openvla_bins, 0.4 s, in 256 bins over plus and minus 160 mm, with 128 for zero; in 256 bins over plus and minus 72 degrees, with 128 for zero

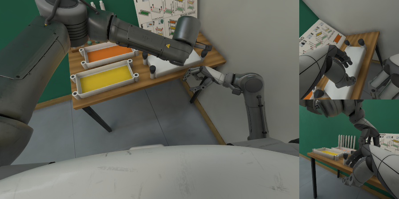R 188 -76 609, -69 39 61, -51 -86 -2, 39, tips 14 23 134, 26 78 136, 6 79 135, -11 44 71. L 172 -203 632, 1 48 87, -34 82 -45, 38, tips 14 -25 134, 26 -79 135, 7 -79 135, -11 -43 70. Base. Head -6 61. Camera 589, 0 -48 -88

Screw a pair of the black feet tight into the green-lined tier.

176 82 149 132 146 109 97 128 128 128 128 128 128 128 128 128 128 128 128 79 134 134 128 114 102 94 128 130 128 128 128 129 128 128 129 128 128 128 128 128 128 128 128
